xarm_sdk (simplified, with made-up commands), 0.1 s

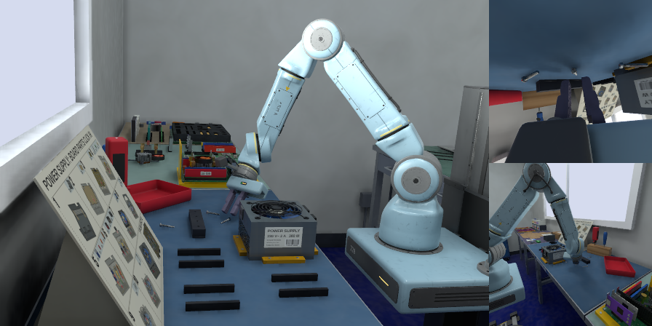R 512 -107 30, 47 47 -75, -71 71 0, 16. Base. Camera 693 1067 411, -18 -96 -21, -98 17 6
arm.set_servo_cartesian([511.5, -106.6, 29.9, 179.8, 41.3, -135.3])
arm.set_gripper_position(189)
base.move(0.0, 0.0, 0.0)

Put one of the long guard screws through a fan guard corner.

arm.set_servo_cartesian([510.4, -105.9, 18.7, 179.8, 41.3, -135.3])
base.move(0.0, 0.2, 0.0)
